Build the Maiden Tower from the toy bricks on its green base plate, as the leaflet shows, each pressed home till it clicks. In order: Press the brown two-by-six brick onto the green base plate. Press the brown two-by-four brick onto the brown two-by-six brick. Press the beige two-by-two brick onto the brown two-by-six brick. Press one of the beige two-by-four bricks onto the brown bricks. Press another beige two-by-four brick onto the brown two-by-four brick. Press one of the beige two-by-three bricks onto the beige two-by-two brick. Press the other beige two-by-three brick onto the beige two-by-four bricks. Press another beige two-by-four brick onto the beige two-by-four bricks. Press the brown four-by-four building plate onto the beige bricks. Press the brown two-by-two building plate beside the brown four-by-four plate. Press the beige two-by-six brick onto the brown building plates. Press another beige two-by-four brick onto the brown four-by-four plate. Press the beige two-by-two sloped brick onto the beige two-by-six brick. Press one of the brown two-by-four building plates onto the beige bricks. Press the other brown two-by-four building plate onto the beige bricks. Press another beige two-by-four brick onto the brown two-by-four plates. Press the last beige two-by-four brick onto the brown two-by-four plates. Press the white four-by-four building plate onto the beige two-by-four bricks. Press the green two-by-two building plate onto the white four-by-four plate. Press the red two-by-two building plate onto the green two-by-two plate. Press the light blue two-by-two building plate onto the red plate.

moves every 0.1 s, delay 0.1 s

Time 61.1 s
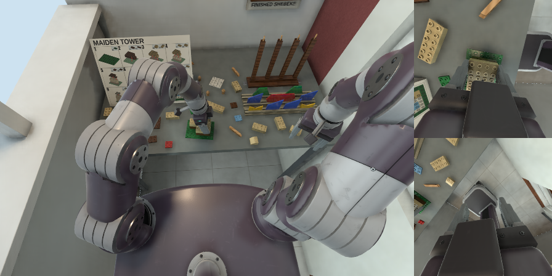C561 R579644321500600500585500448071e553537280 L498687363522597501493503400063e471577322

L499504498498500501500
L499503498
L499502498
hold
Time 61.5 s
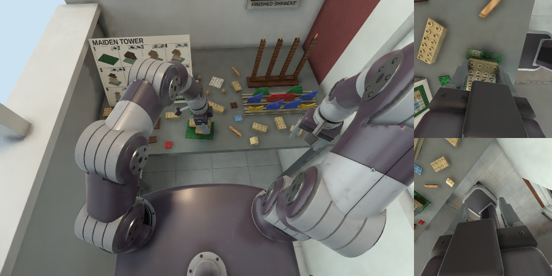C562 R579644320500600500585500448071e553537279 L498686362521598500493502400063e471576320

hold
L499498498
L499495498
L500495498499500498500
L501498498499500496500
L501500499500500496500
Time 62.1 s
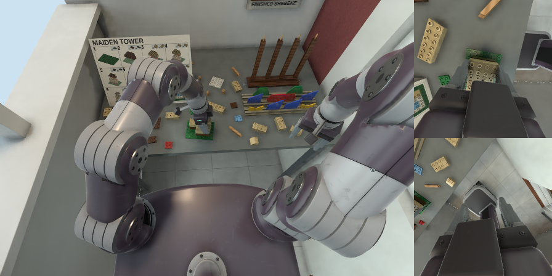C562 R579644320500600500585500448071e553537278 L498685361522598499493500400063e471575320

L499502499
L499503499
L499503499
L499502500
